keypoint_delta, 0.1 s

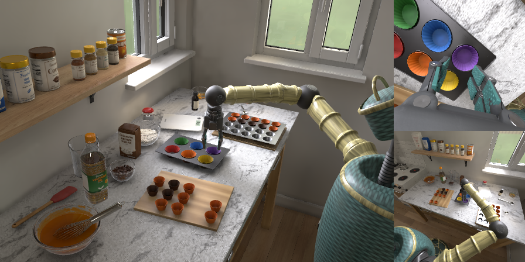R 99 830 1407, -1 100 1, 99 1 -11, 52. Base. Camera 913, 2 48 88, 100 -4 0

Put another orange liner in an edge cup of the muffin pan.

R478499441500500502499501495 B500500500
